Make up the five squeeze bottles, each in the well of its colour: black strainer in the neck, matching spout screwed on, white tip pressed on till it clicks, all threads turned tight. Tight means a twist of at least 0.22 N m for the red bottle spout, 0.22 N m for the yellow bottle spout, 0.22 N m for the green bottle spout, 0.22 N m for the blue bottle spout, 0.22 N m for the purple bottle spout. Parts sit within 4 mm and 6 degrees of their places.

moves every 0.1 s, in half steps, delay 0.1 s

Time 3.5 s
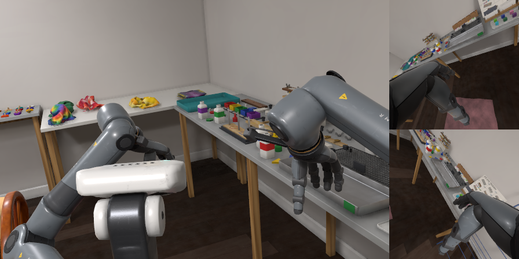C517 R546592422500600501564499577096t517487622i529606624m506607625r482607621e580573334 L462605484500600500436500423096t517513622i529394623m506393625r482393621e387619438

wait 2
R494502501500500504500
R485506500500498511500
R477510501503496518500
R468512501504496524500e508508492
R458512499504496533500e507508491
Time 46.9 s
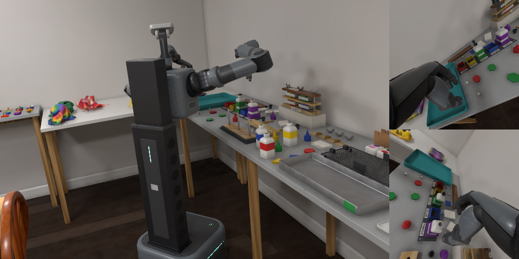C517 R570599821501600500504500600066t517505624i527588625m506588625r487541567e572561704 L474600882500600499411500455031t517477624i526429625m506430624r487460567e387605846

R498500501 B500500572
L497500499 B500500577
B500500580
B500500580
B500500580
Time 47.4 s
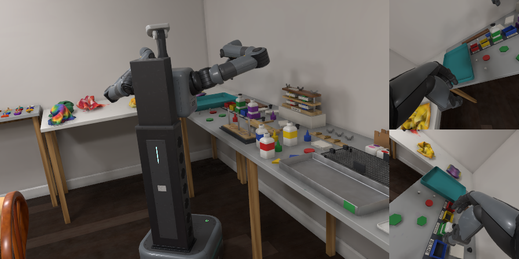C517 R542599851501600500477500597066t517505624i527588625m506588625r487541567e576561739 L432600883501600500426500433031t517477624i526429625m506430624r487460567e359605826

B500500577
B500500571
B500500564
L502500499 B500500557
B500500548
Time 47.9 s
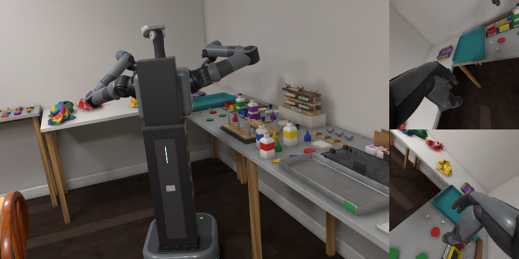C517 R507599872501600501452500588066t517505624i527588625m506588625r487541567e569561774 L393600874501600500447500415031t517477624i526429625m506430624r487460567e337605798

L503500501 B500500537
B500500526
R504500498 L504498500 B500500514
R506500499 L504498500 B502500504
B510500498
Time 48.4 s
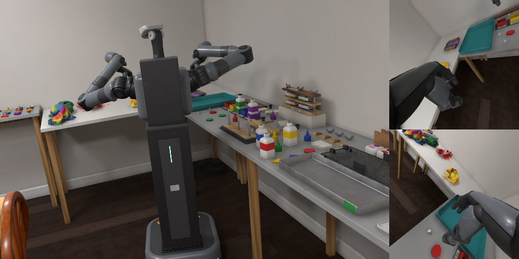C517 R492599878501600501443500582066t517505624i527588625m506588625r487541567e563561789 L378600868501600500456500410031t517477624i526429625m506430624r487460567e330605784

R503500501 B521500496
B533500495
B544500494
B553500493
B559499492
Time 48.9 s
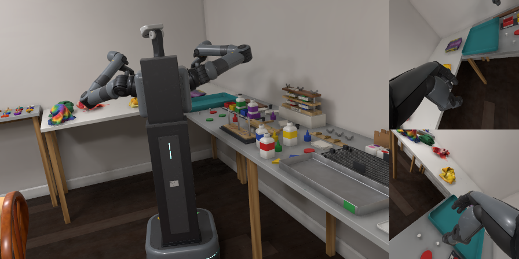C517 R494599896501600501445500583066t517505624i527588625m506588625r487541567e563561806 L380600888501600500454500411031t517477624i526429625m506430624r487460567e329605805

B563499491
B566499492
B566500494
B564500494
L500500500 B559500493
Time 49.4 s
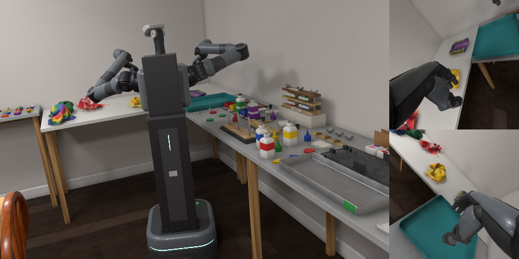C517 R496599929501600501447500585066t517505624i527588625m506588625r487541567e563561837 L382601924501600500452500412031t517477624i526429625m506430624r487460567e329605843

B552500492
B544500493
B534500495
B522500497
B510500499
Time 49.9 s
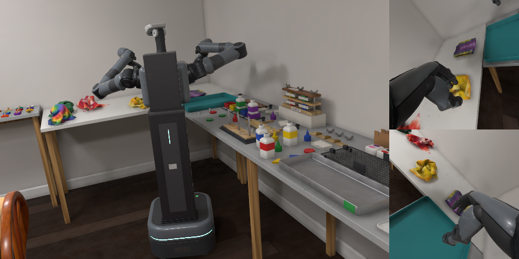C517 R498599949501600500449500586066t517505624i527588625m506588625r487541567e563561854 L384601947501600499450500413031t517477624i526429625m506430624r487460567e330605865

B502500497
B499500492
B499500483
B500500475
R503502503 L503502503498502501500 B500500467
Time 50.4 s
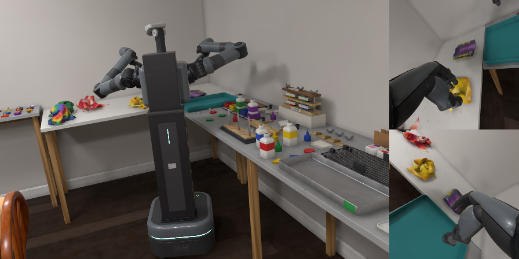C517 R503599947501600501452500587066t517505624i527588625m506588625r487541567e564561854 L389600949501600500447500415031t517477624i526429625m506430624r487460567e331605870

B500500460
B500500453
L502498499 B500500447
R502500499 B499500441
B499500436
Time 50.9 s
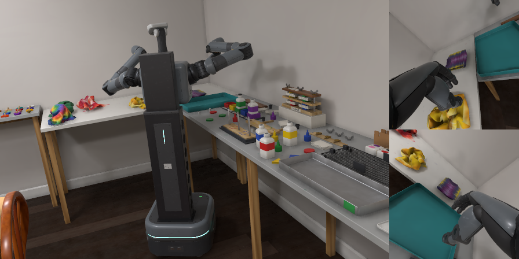C517 R528599934501600501469500595066t517505624i527588625m506588625r487541567e571561828 L417601957500600499431499427031t517477624i526429625m506430624r487460567e346605891

R501500497 B499500431
L501498497 B500500426
B500500422
R502500499 L502500499 B499500419
B499500417
